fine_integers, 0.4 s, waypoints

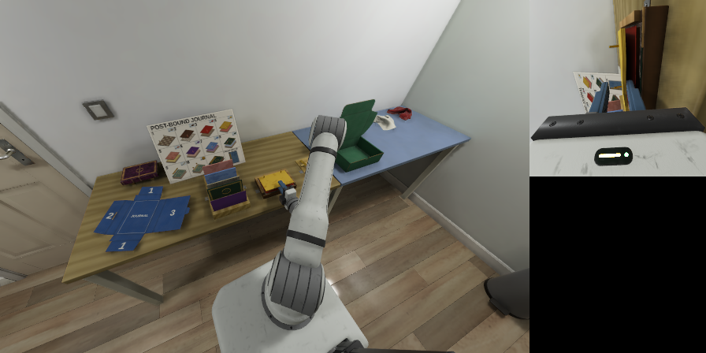R 487 -227 67, 99 -9 -14, -14 1 -99, 28. Base. Camera -4 114 758, 61 -31 -73, -45 -89 0
48741,-22663,6660,-12656,13777,-12067,2817,0,0,0

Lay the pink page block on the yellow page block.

48008,-20970,10802,-13479,11459,-11194,2317,6,0,0
